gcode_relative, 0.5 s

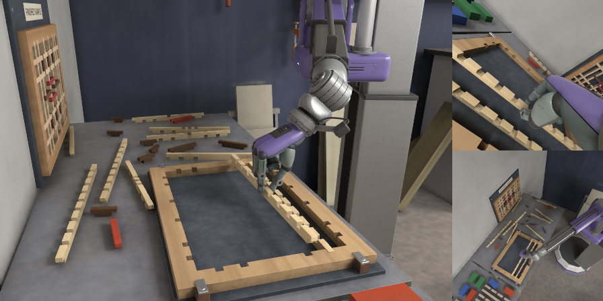R 282 770 857, 9 -1 -100, 94 33 8, 0, tips 15 41 122, 16 64 123, 7 33 75, -8 29 68, -17 31 60. Base. Camera 333 1503 1202, 5 -94 -34, -100 -5 0

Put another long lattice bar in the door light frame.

G91 G1 X0.0 Y0.4 Z-11.4 A-1.0 B2.2 C-1.4 S0.1
